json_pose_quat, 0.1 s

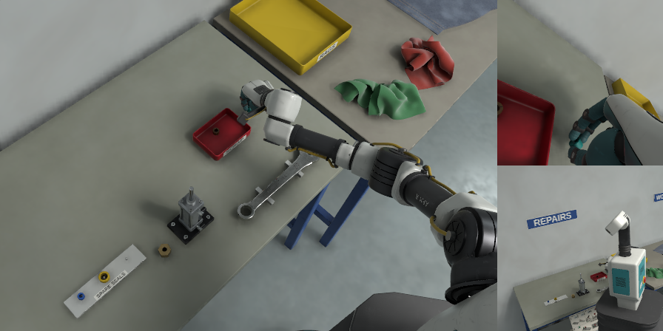R 392 -708 32, 3 -16 -99, 59 -80 14, 8, tips 14 34 124, 24 55 125, 6 60 125, -10 42 59, -22 40 54. Base. Camera 408 134 1157, -3 -50 -86, -99 -13 11
{"arm": {"position": [0.392, -0.708, 0.032], "rotation": [0.078, 0.948, 0.309, -0.012], "gripper": 0.008, "thumb": [0.014, 0.034, 0.124], "index": [0.024, 0.055, 0.125], "middle": [0.006, 0.060, 0.125], "ring": [-0.010, 0.042, 0.059], "little": [-0.022, 0.040, 0.054]}, "base": [0.000, 0.000, 0.000]}

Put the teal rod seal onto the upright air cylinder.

{"arm": {"position": [0.381, -0.702, 0.033], "rotation": [0.076, 0.958, 0.268, 0.062], "gripper": 0.000, "thumb": [0.013, 0.039, 0.123], "middle": [0.006, 0.056, 0.124], "ring": [-0.010, 0.041, 0.059], "little": [-0.021, 0.040, 0.054]}}
